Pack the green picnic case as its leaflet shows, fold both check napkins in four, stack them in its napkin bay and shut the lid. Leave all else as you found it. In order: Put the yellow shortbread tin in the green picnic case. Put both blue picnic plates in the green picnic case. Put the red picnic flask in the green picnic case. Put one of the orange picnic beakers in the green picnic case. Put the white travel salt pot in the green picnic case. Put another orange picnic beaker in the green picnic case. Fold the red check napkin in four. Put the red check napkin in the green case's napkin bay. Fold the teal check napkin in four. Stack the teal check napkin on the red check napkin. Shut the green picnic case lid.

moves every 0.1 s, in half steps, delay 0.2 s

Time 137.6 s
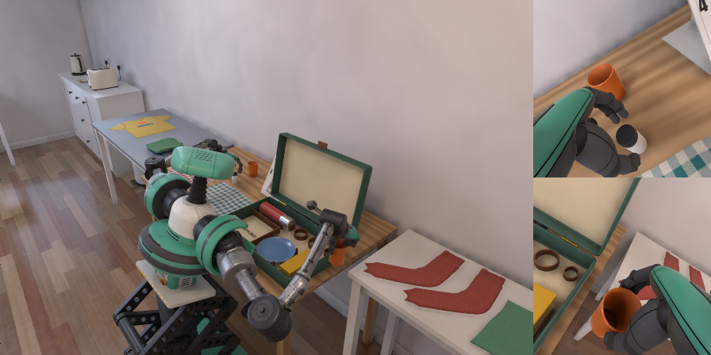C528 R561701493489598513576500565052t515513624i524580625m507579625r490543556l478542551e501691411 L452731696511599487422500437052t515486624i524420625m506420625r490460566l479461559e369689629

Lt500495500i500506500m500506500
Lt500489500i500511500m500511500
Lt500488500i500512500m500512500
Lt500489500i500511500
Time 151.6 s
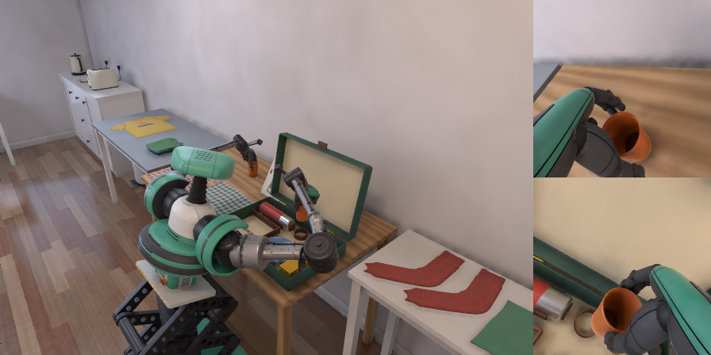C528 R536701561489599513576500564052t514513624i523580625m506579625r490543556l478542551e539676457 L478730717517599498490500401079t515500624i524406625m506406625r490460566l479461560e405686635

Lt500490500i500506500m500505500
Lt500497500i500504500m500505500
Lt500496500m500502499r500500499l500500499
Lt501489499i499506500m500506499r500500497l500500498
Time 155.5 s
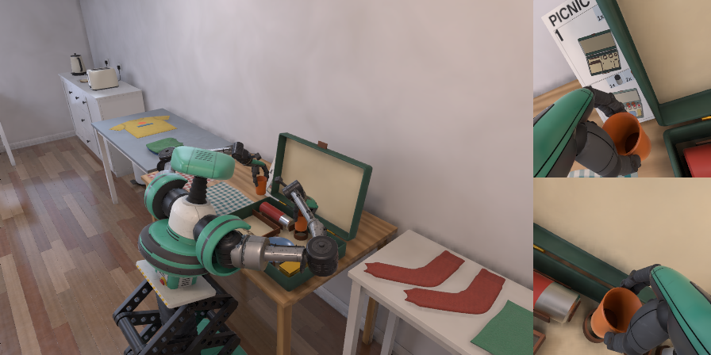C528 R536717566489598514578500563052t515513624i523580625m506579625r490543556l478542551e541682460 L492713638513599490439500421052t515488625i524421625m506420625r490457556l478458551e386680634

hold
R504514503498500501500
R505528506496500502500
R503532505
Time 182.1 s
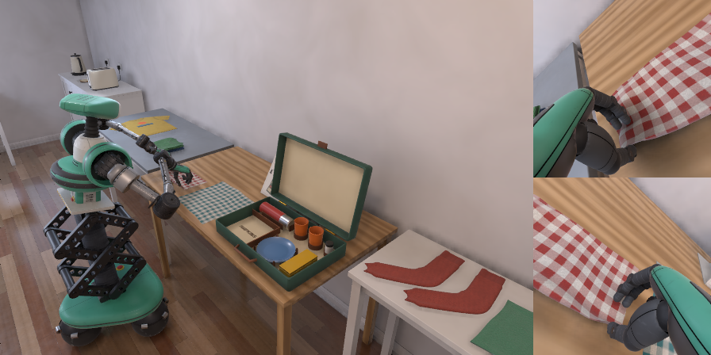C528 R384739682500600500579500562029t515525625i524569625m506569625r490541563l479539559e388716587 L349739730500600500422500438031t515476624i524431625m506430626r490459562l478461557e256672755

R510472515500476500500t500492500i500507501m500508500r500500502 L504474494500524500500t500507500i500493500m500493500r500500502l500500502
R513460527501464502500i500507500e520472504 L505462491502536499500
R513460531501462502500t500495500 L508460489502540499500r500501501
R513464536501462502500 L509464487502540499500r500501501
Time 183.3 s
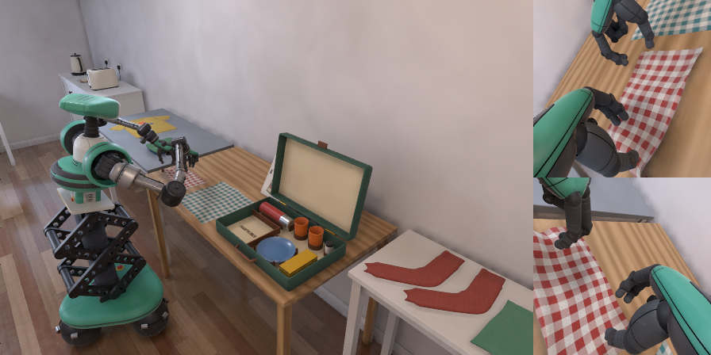C528 R390724702498600499522501598044t515517625i524576625m506577626r490540566l479539559e394707599 L356724722501600503400501502044t515482624i523424625m506424626r490460566l479461560e253667755

R500494545500460500500 L517494476502538499500e525496501
R499494543502460499500 L517496476500540500500
R495500540501462502500 L515500477500540500500
R493500537501462502500 L517498476501538497500
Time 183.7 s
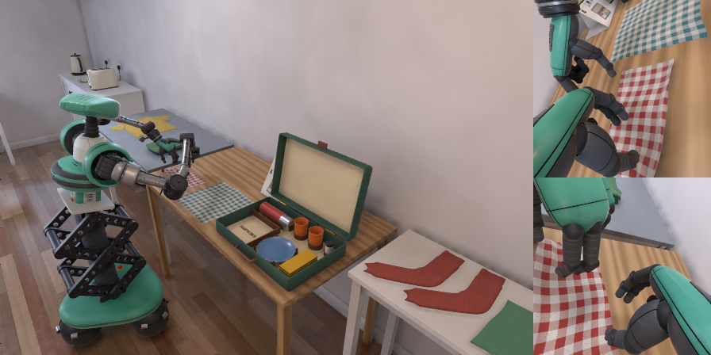C528 R390723712497600498493502600044t515517625i524576625m506577626r490540566l479539559e394704609 L360723717502600503404501529044t515482624i523424625m506424626r490460566l479461560e258665755

R489502532501462502500 L515500477501538497500
R486502527502462499500 L515502480502540499500
R484504521500462500500 L513504480500540500500
R480504514501462502500 L512506483500538500500
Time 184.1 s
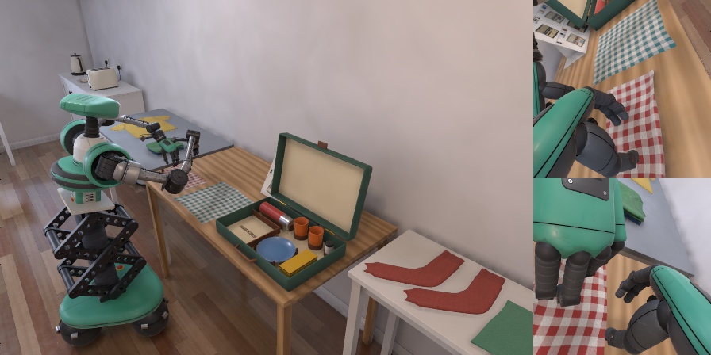C528 R388723719496600497466501594044t515517625i524576625m506577626r490540566l479539559e393702619 L363723712503600503417501555044t515482624i523424625m506424626r490460566l479461560e264666755

R476506510501462502500 L511508486502538499500e531508496
R478506506501470502500 L508506489502530499500
R489502501500484500500 L504500494500516500500
L501500497
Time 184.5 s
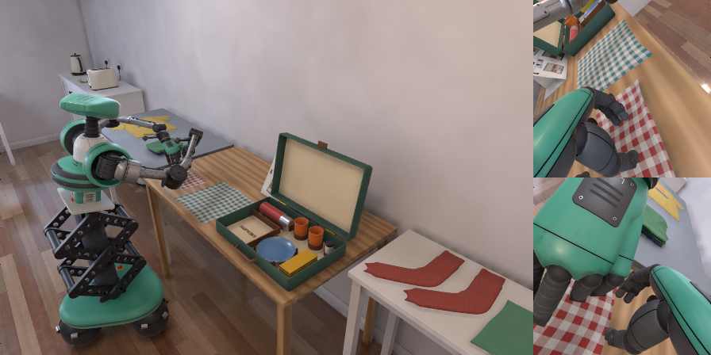C528 R384724722496600497441500581044t515517625i524576625m506577626r490540566l479539559e390700626 L366724709504600503435500576044t515482624i523424625m506424626r490460566l479461560e271669755

hold
hold
hold
R496528502500502500500 L495526503500502500500
R494554501500504500500 L491554504500504500500
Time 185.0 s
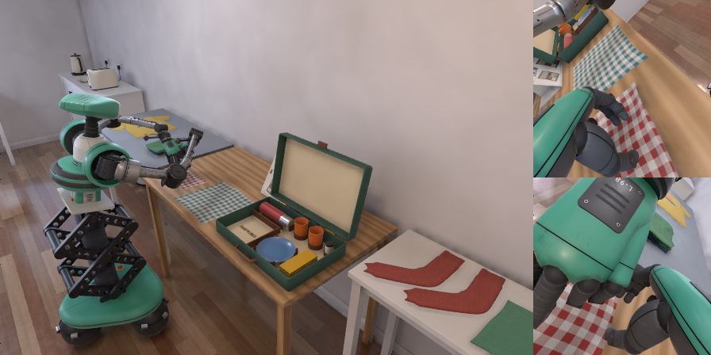C528 R383725722496600497438500578044t515517625i524576625m506577626r490540566l479539559e390700628 L366724708504600503438500579044t515482624i523424625m506424626r490460566l479461560e273669754

R494564501500506500500 L491564504500504500500
R496556502 L495554504502504499500
R498546501500502500500 L496544502e502512499
R500536500 L497536499e502510499
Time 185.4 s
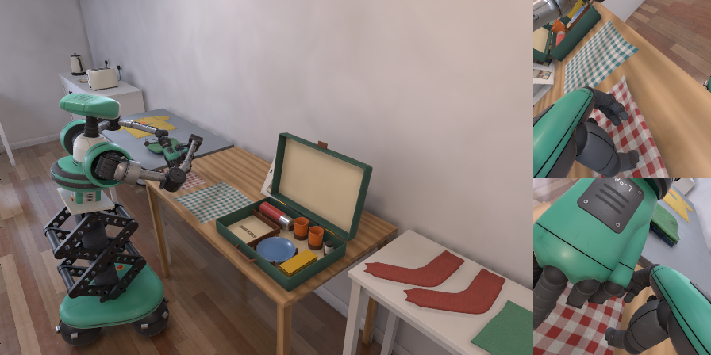C528 R382735722496600497440500580044t515517625i524576625m506577626r490540566l479539559e388704626 L365735709504600503440500580044t515482624i523424625m506424626r490460566l479461560e272673754

R500530500 L499530498e502512499
R500528500 L500528500e502512499
R498518501 L500518500e502504499
R499508498
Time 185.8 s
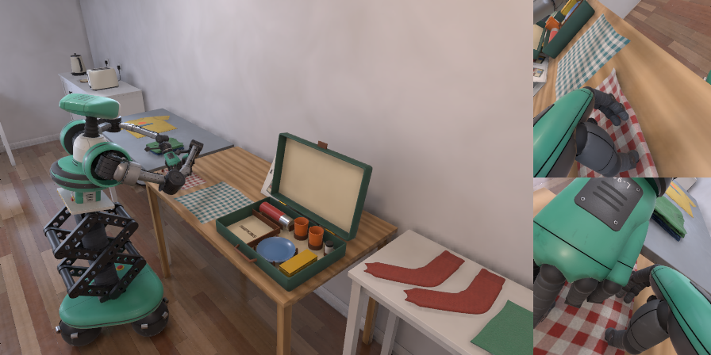C528 R382743722496600497441500580044t515517625i524576625m506577626r490540566l479539559e387707625 L364742709504600503441500581044t515482624i523424625m506424626r490460566l479461560e273676754

hold
Li501499501
hold
Rt500505499i500497500m501498500 Lt500497500i501501501m500503500
Rt500507500i500495500m500496500 Lt500495500i500505500m500505500
L498508501t500495500i500505500m500505500
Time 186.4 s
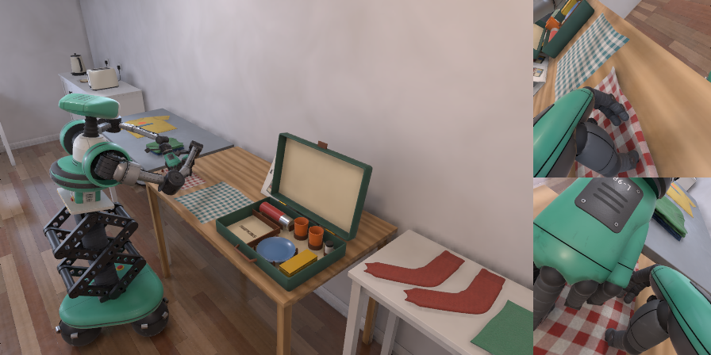C528 R382743723496600497441500580044t515517625i524576625m506576625r490540566l479539559e386707625 L365743709505600503441500581043t515483624i523425625m506424625r490460566l479461560e273676754

Ri500495500m500496500 Lt500495500i500506500m500505500
Rt500505500i500495500m500496501 L499508503t500496500m500505500
Rt500505500i500495500m500496501 Lt500496500i500506500m500505500
Rt500506499i500495500m500496500 Lt500496500i500506500m500505500
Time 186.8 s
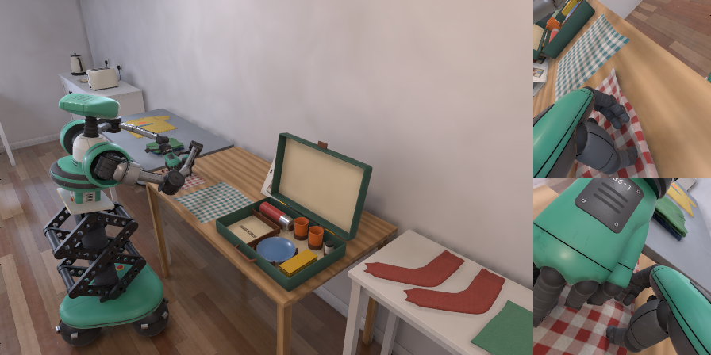C528 R382743722496600497441500580035t515521625i524570625m506572625r490540566l479539559e387707625 L365743709505600503441501581033t515477624i524428626m506430625r490460566l479461560e273677754

Rt500506500i500495500m500495500 L497508504501500502500t500495500i500506500m500505500
Rt500506500i500495500m500495500 Lt500495500m500505500
Ri500495500 Lt500495500i500501500m500505500
Rt500506500i500495500m500496500 Lt500495500m500506500
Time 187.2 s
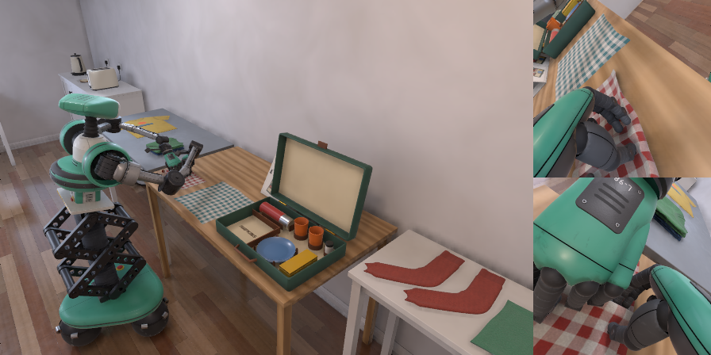C528 R382743722496600497441500580026t515525624i524564625m506567625r490540566l479539559e386707625 L365743709505600503441501581024t515473625i524432626m506436626r490460566l479461560e273677754

Rt500507499i500495500m500496500 Lt500495500m500506500
Rt500507499i500495500m500496500 Lt500495500m500506500
Rt500507499i500495500m500496500 Lt500495500m500506500
Ri500494500m500496501 Lt500494500m500506500
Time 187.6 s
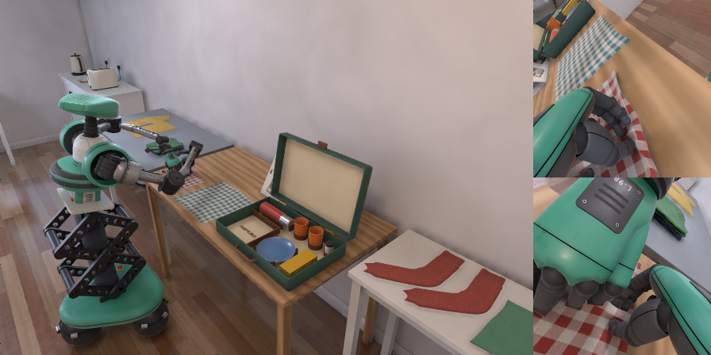C528 R382743722496600497441500580014t515530625i524558626m506561625r490540566l479539559e387707625 L365743709505600503441501580014t515466625i524433626m506444626r490460566l479461560e273677754

Rt500501500i500493500m500496501 Lt500494499m500506499
Ri500492499m500495500 Lt500494499m500506499
Ri499492498m500495500 Lt500493499
Rm500495500 Lt500494500m500502499
